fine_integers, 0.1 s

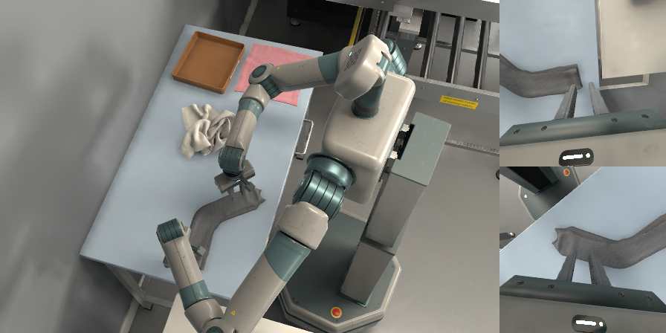R 386 141 912, -1 -1 -100, 54 84 -1, 30. L 427 441 933, 0 0 -100, -21 98 0, 30. Base. Camera -71 810 2609, 24 -41 -88, -89 -45 -4
38617,14127,91155,-8814,-30119,162,2962,42667,44128,93281,-3284,31209,11,3047,0,0,0

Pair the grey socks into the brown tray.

43283,19357,91046,-6301,-30798,15,2962,42435,45331,95439,-3301,31222,7,3047,3,-3,-1
